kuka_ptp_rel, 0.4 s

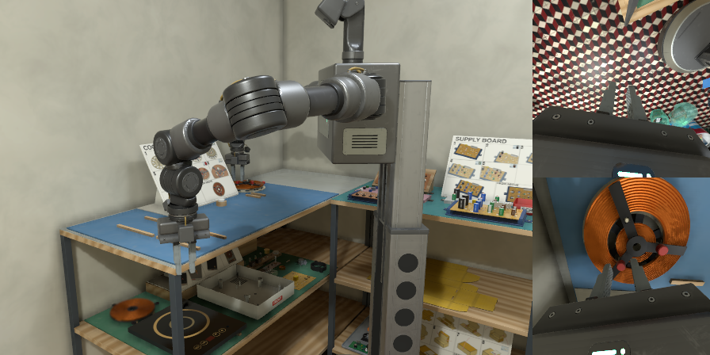R joints 87 63 -121 51 -62 20 11, 456 -702 897, 0 0 -100, -95 31 0, 32. L joints 89 51 -110 97 -69 -3 -115, 500 399 913, 0 0 -100, -94 -35 0, 20. Torso joints 813. Base. Camera 305 1314 1312, 1 -98 -20, -100 0 -1

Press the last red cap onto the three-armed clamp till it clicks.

R: PTP_REL {A1 2.91, A2 8.22, A3 -0.21, A4 3.50, A5 -3.22, A6 -8.54, A7 1.37}
R: GRIP(35.7)
L: PTP_REL {A1 -0.03, A2 -0.14, A3 -0.02, A4 -0.25, A5 0.01, A6 0.09, A7 -0.10}
